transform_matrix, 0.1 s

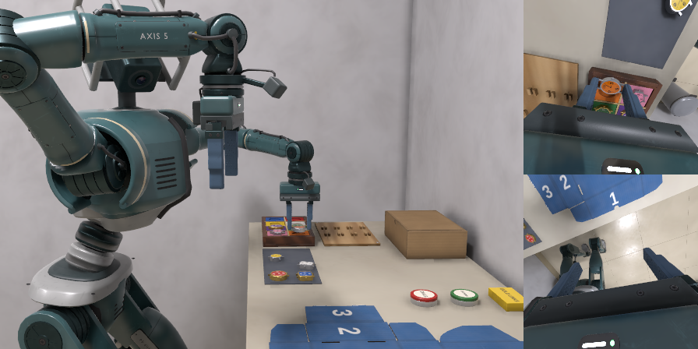R 306 -326 1114, 0 0 -100, 0 -100 0, 110. L 389 343 861, 0 0 -100, -99 -11 0, 44. Base. Camera 463 -1136 1246, -12 98 -16, 99 12 -1
right matrix: 1.000 0.001 0.001 0.306 0.001 -1.000 0.000 -0.326 0.001 0.000 -1.000 1.114; gripper: 0.110
left matrix: 0.109 -0.994 -0.002 0.389 -0.994 -0.109 -0.002 0.343 0.002 0.002 -1.000 0.861; gripper: 0.044
base: 0.000 0.000 0.000

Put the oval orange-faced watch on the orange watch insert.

left matrix: 0.127 -0.992 -0.002 0.388 -0.992 -0.127 -0.001 0.366 0.001 0.002 -1.000 0.857; gripper: 0.038
